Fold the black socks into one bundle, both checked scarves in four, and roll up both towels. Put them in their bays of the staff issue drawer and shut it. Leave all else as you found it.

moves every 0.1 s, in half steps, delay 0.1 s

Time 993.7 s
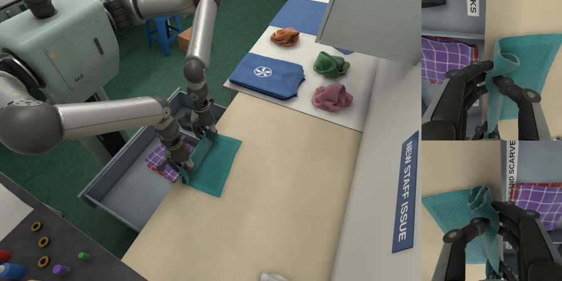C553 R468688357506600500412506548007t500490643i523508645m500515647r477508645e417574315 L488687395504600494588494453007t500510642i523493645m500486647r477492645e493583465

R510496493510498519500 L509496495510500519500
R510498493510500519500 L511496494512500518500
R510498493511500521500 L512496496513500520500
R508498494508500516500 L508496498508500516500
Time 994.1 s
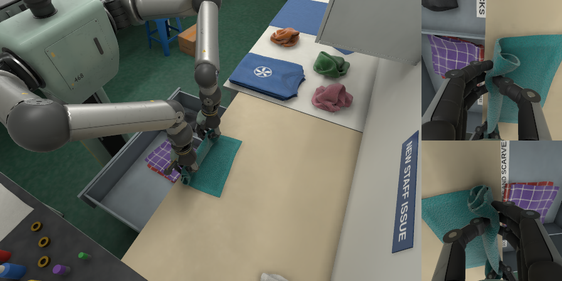C553 R471687356491599508412489547007t500490643i523508645m500515647r477508645e420576317 L491687393489599503588511453007t500510642i523493645m500485647r477492646e492583459

R503498496504500507500 L502498499504500507500
R497498499501500502500 L498498501501500502500i500509496
hold
hold
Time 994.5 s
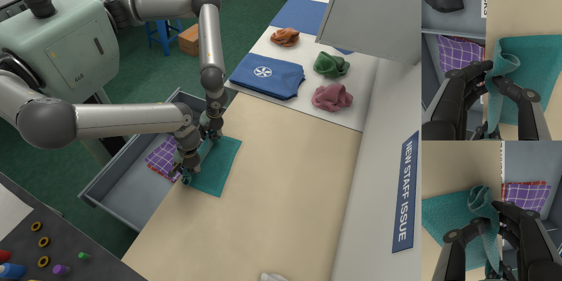C553 R472687356486598511413482546007t500490643i523508645m500515647r477508645e422578320 L491687393483598506587517453007t500509642i523493645m500485647r477492646e492584456

R503500496503500505500 L504500500503500505500
R508502494506500511500 L510502497506500511500
R511502492505500513500 L512502496508500514500
R510502493506500515500r500491496 L512502496508500514500
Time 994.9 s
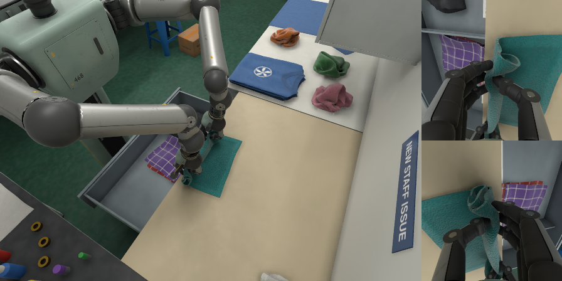C553 R473687355481597514414477545006t500491642i523508645m500515647r477508645e423579322 L493687392478597509585523453007t500509642i523493645m500485648r477492646e491585453

R510502493508500514500 L511502499508500511500r500510495e487502455
R508502494507500512500 L508500498508500511500e484500449
R508502494507500512500 L510500497507500512500e483502446
R508502494507500512500 L510502497507500512500
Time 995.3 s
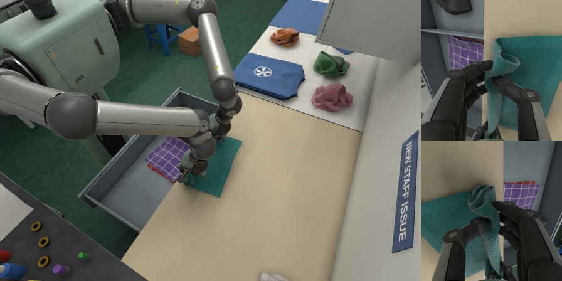C553 R476688354471594518417466543006t500491642i523508645m500515647r477508645e428582329 L495687391469594514582534455007t500509642i523493645m500485648r477492646e489585444

R507504496 L510502497
R507502496501500502500 L508502498
R506502494 L506502499
R504504495 L504502500
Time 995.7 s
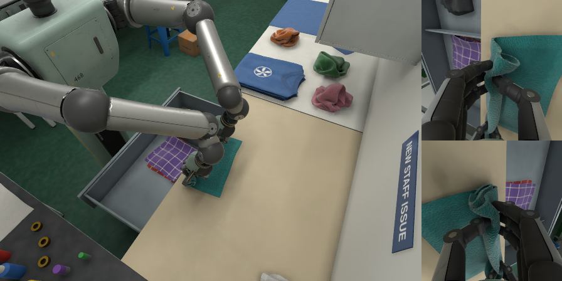C553 R478688353467592521418461542006t500491642i523508645m500515647r477508645e432585335 L497688390465592516581539455007t500509642i523493645m500485648r477492646e486586437

R504504495 L504504500
R505504497 L506506499
R505504497 L506506499
R504504495 L505504502
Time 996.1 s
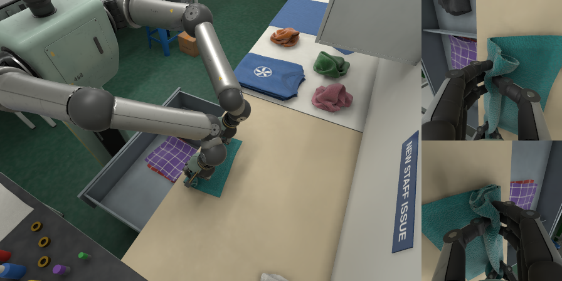C553 R480689352467592521418461542006t500491642i523508645m500515647r477508645e433587338 L499689390465592516581539455007t500509642i523493645m500485648r477492646e485588434

R504504495 L505504502
R504504498499502498500 L504504500
R503504496498502496500 L504504500
R503504496498500496500 L504504500499498498500
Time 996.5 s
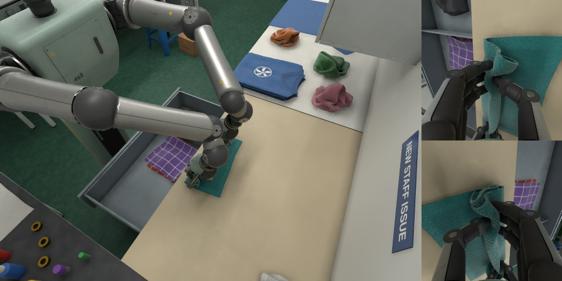C553 R482690352468592521418462543006t500491642i523508645m500515647r477508645e434589340 L501690389465592516581539455007t500509642i523493645m500485648r477492646e484589432

R503504496498500496500 L504504500
R504504498 L504506503499500498500
R501502497499500498500
hold
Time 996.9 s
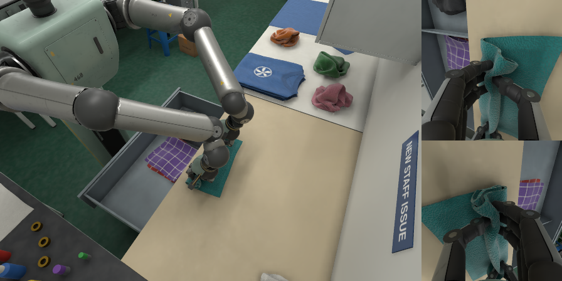C553 R484692351469593520417463543006t500491642i523508645m500515647r477508645e434589340 L502691389465593515581538455007t500509642i523493645m500485648r477492646e484590432

L499498503
hold
Rt500516493i500493497m500485495r500492497 Lt500485493i500508496m500516494r500509496
R498500496501500502500t500512495i500495498m500487496r500493498 L502502504503500501500t500488495i500506497m500514495r500508497
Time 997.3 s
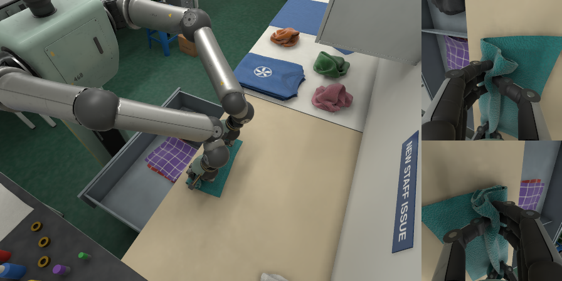C553 R484692351469593520417464543006t500491642i523508645m500515647r477508645e434590340 L502691388466593515581538455007t500509642i523493645m500485648r477492646e484590431

R503500496502500504500t500510496i500496498m500489496r500495498 L503502501504500503500t500492497i500504498m500512496r500506498
R503500496t500508497i500497499m500489496r500495498 L502500499500500500500t500494498i500503499m500511496r500505498
R501498497498500496500t500506498i500497499m500490497r500496498 L503498501497500495500t500495498i500502499m500510496r500504498
R499498498495502496500t500504499i500499500m500492498r500498499 L503498501496498493500t500497499i500501499m500508497r500502498
